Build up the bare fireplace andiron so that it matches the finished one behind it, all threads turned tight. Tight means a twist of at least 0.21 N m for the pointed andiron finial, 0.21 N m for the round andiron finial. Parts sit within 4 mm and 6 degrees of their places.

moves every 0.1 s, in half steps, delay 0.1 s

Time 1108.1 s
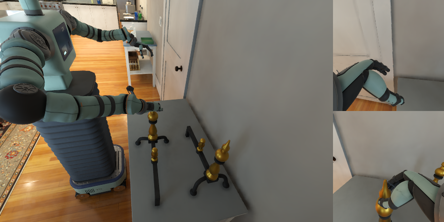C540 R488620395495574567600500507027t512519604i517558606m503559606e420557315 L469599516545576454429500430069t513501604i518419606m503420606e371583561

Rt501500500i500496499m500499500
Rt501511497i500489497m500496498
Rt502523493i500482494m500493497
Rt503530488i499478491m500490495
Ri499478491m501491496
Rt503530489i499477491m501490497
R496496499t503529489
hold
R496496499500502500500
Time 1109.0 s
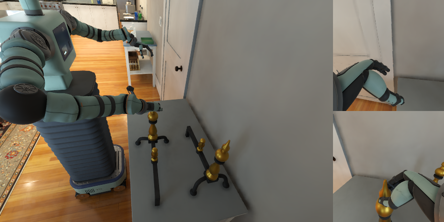C540 R488620395495574567600500507023t513521604i516556606m503556605e420558315 L469599516545576454429500430069t513501604i518419606m503420606e371583561

hold
hold
hold
R494498501500506500500
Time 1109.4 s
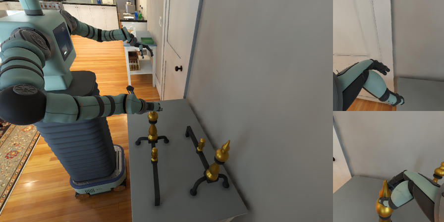C540 R488620395496574567600500506023t512521604i516556606m503556605e420558315 L469599516545576454429500430069t513501604i518419606m503420606e371583561

R493498499500516500500
R493498499500526500500
R492498501500532500500
R493498499500536500500e479554501
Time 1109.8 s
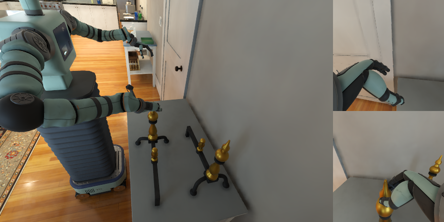C540 R488620395505574567600500493023t510521604i516556606m503557606e415567314 L469599516545576454429500430069t513501604i518419606m503420606e371583561

R493498499500538500500m500488495
R494500498500540500500
R494500498500540500500t509526490m500486494
R494500495500532497500
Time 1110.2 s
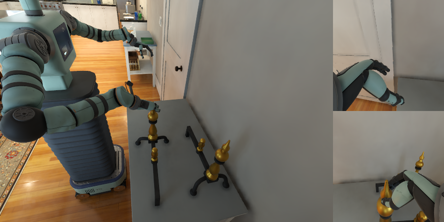C540 R488620395520574564595501470022t507523603i517557606m503559606e413576315 L468600516545576454429500430069t513501604i518419606m503420606e371583561

Rt512526491
hold
R497498495500504500500
hold
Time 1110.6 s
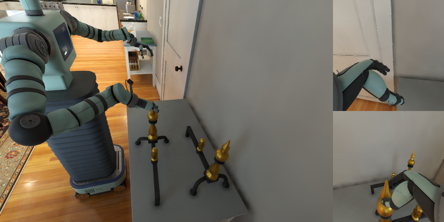C540 R488620396528574561591500458022t507523603i517557606m503559606e412581317 L468600516545576454429500430069t513501604i518419606m503420606e371583561

Rt513526490i500475490
Rt507514496i500487496m500492497
R497498495t499500500i499500500m500500501
R498496496500502497500t498499500i497501500m500501500
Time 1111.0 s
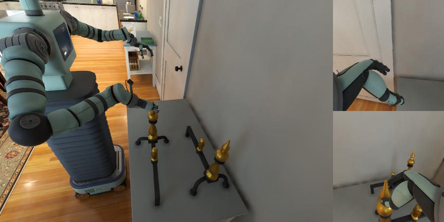C540 R488620395528575561590501457023t508523603i520557606m503559606e412581317 L468599516545576454429500430069t513501604i518419606m503420606e371583561

R497496497500500497500t499499500i498502500m500502500
Rt499499500m500503500
R498496499500498500500t500498500i499502500m500504500
Rt502492500i499509498m500507499
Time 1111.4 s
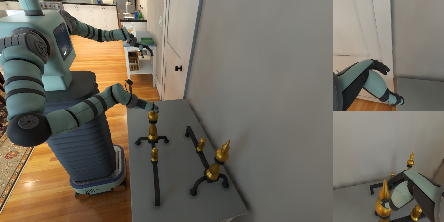C540 R488620395528574561591500458028t507520603i517560607m503562607e412581317 L468599516545576454429500430069t513501604i518419606m503420606e371583561

R497496497500498500500t504487501i500513499m500511499
R492496488t504484501i501515499m500514499
R486496473t503488501i501509500m500509500
R483494451
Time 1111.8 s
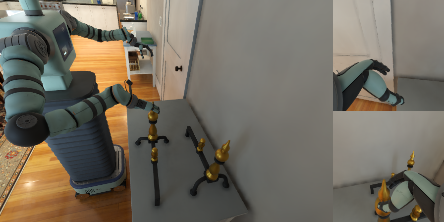C540 R487619393528574561591500459052t510509604i517573606m503573606e411579316 L469599516545576454429500430069t513501604i518419606m503420606e371583561

R487488427t502498500
R496484419e470420468
R513480420
R520478434
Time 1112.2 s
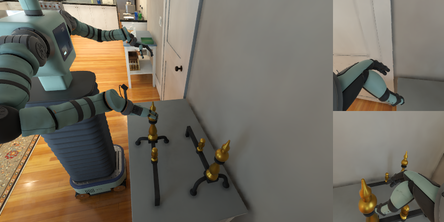C540 R485617377527574561591500459062t513502604i518577606m503577606e403562308 L468599516545576454429500430069t513501604i518419606m503420606e371583561

R517482450
R511488470
R502492488
hold
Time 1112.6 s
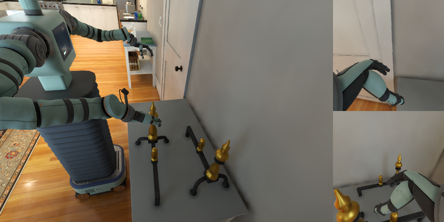C540 R489614368527574561591500459062t513503604i518577606m503577606e402555307 L469600516545576454429500430069t513501604i518419606m503420606e371583561

R497496500
hold
hold
hold
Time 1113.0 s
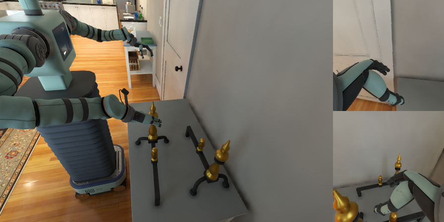C540 R489614368527574561591500459062t513503604i518577606m503577606e402556307 L468599516545576454429500430069t513501604i518419606m503420606e371583561

hold
hold
hold
hold
